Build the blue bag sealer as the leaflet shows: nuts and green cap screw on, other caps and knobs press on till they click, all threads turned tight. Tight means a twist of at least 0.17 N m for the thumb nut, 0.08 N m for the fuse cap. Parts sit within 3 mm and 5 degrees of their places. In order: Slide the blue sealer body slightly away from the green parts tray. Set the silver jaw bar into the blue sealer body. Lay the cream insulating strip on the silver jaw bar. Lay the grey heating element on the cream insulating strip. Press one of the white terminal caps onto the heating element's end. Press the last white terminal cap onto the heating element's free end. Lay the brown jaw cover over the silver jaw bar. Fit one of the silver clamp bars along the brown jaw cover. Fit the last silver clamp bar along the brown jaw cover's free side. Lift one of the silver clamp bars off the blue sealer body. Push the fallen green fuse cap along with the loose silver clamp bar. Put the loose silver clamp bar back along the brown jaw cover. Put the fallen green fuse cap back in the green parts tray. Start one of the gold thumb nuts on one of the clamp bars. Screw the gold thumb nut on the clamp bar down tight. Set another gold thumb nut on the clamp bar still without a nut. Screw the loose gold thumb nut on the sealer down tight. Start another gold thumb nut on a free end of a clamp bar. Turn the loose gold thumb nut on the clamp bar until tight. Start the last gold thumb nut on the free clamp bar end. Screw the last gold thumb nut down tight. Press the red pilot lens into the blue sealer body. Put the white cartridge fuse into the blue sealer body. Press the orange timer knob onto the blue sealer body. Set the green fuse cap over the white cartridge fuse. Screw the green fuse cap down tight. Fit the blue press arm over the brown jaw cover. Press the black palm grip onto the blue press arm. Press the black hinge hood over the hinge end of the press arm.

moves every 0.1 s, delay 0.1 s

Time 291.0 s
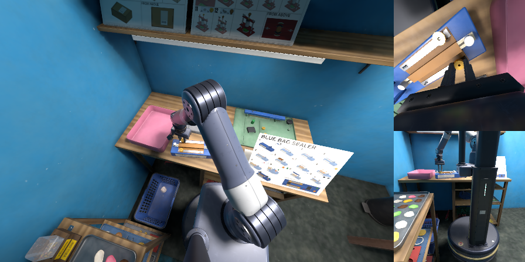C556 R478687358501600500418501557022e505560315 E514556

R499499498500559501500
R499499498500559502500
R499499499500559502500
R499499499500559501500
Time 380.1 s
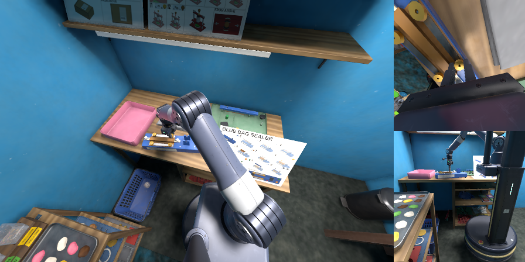C556 R459687368500600500556500583022e496571318 E514556

hold
hold
R501498500500500500500
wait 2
R501498500501475500510
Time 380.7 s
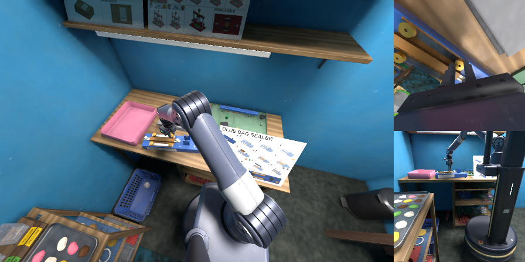C556 R459687368500600500565500576022e496571318 E514556

R501498500501450500508
R501499499500440500500
R501500499500440499500
R500500499500439499500
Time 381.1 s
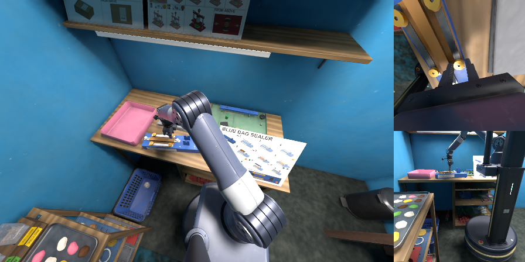C556 R459687368500600500491500600030e496571318 E514556

R500499499500439500500
R501499499500440500500
R501499499500440500500
R501499499500440500500
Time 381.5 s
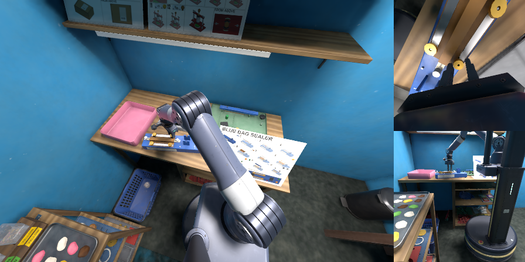C556 R459687368500600500416500555030e496571318 E514556

R501499499500439500500
R501499499501440500500
R500499499501440500500
R500499499500440500500
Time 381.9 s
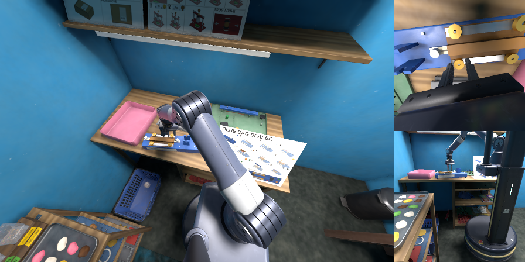C556 R459687368500600500405500469030e496571318 E514556

R501499499500440499500
R501499499500440499500
R501499499500440500500
R501500499500440500500
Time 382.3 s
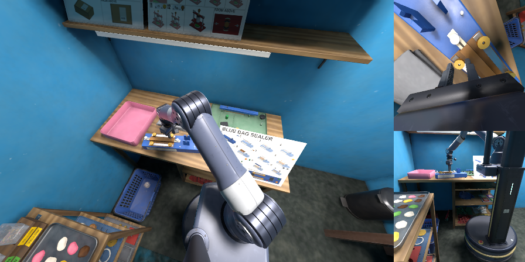C556 R459687368500600499466500406030e496571318 E514556

R501500499501441500500
R500499499501440500500
R501498500500440500500
R501499500500440500500
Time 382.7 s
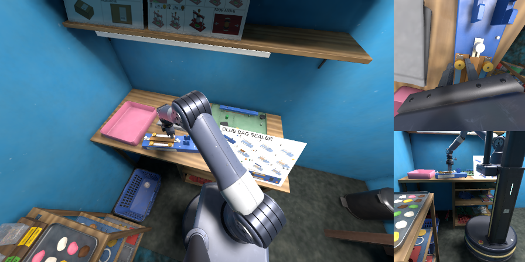C556 R459687368500600500551500414030e496571318 E514556

R501500499500440500500
R501499499501439500500
R500499499501439500500
R500499499501440500500
